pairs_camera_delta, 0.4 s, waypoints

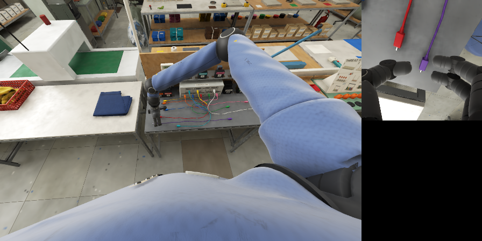R -199 1 981, -11 53 84, 31 82 -47, 33, tips 0 -28 159, 15 27 160, -15 27 160. Base. Camera 877, 0 -52 -85

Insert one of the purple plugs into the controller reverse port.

position x=-3 y=+19 z=+18 rotation rx=+0.3 ry=+1.6 rz=+2.8 grip=-13 thumb thumb_x=+0 thumb_y=+7 thumb_z=+0 index index_x=+0 index_y=-8 index_z=+0 middle middle_x=+0 middle_y=-10 middle_z=+0 | base forward=+0 left=+0 turn_left=+0.0
